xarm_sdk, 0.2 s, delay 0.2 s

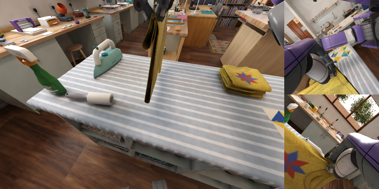R 678 -189 333, 29 23 -93, 38 86 34, 1, tips 16 43 122, 21 59 126, 4 59 125, -13 53 122. L 374 -56 334, -14 -31 -94, 38 86 -34, 0, tips 16 -44 122, 20 -59 125, 4 -56 124, -12 -52 122. Base. Head -9 49. Camera 187 -12 361, 65 -10 -75, -15 -99 0
right.set_servo_cartesian([678.4, -189.2, 333.0, 160.1, 9.4, 153.1])
right.set_gripper_position(9)
right.move_thumb(16.2, 43.0, 121.8)
right.move_index(21.0, 59.3, 126.0)
right.move_middle(4.5, 58.8, 124.7)
right.move_ring(-13.1, 53.5, 121.7)
left.set_servo_cartesian([373.7, -56.1, 334.0, -160.1, 0.1, 156.1])
left.set_gripper_position(0)
left.move_thumb(15.7, -43.8, 121.8)
left.move_index(19.6, -58.6, 124.9)
left.move_middle(4.4, -55.6, 124.2)
left.move_ring(-12.4, -52.2, 122.0)
base.move(0.0, 0.0, 0.0)
head.move(-8.7, 48.8)

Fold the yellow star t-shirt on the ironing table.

right.set_servo_cartesian([678.4, -189.3, 330.3, 160.1, 9.4, 153.1])
right.set_gripper_position(0)
right.move_thumb(20.6, 76.4, 101.8)
right.move_index(19.4, 33.1, 113.5)
right.move_middle(4.6, 47.1, 119.3)
right.move_ring(-12.8, 52.7, 121.5)
left.set_servo_cartesian([373.7, -56.5, 331.7, -160.1, 0.1, 156.2])
left.move_thumb(20.7, -76.6, 101.8)
left.move_index(19.9, -34.7, 113.6)
left.move_middle(4.8, -45.4, 118.9)
left.move_ring(-12.4, -52.4, 122.0)
base.move(0.0, -0.2, 0.0)
head.move(-8.5, 48.6)
